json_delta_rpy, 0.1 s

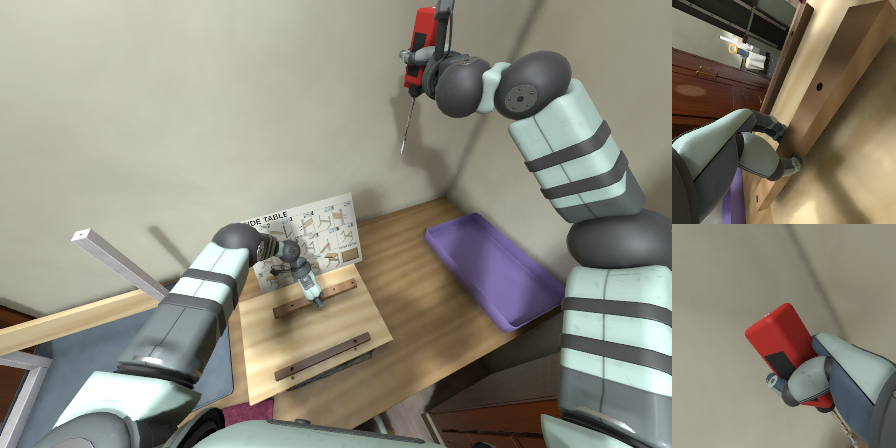R 687 -79 716, 72 69 -10, 69 -72 3, 6, tips 16 28 100, 18 50 102, 4 43 101, -10 50 101. L 457 105 83, 16 -27 -95, 86 51 1, 25, tips 12 -22 104, 20 -59 105, 5 -59 105, -8 -36 47. Base. Head 6 48. Camera 137 8 822, 66 6 -74, 10 -100 0

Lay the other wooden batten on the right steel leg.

{"right": {"position": {"x": -0.3, "y": -0.3, "z": 0.2}, "grip": 0.00}, "left": {"position": {"x": -1.2, "y": -0.2, "z": 9.7}, "grip": 0.12, "thumb": {"thumb_x": -0.3, "thumb_y": -1.4, "thumb_z": -1.2}, "middle": {"middle_x": 0.0, "middle_y": 1.2, "middle_z": -0.2}}}
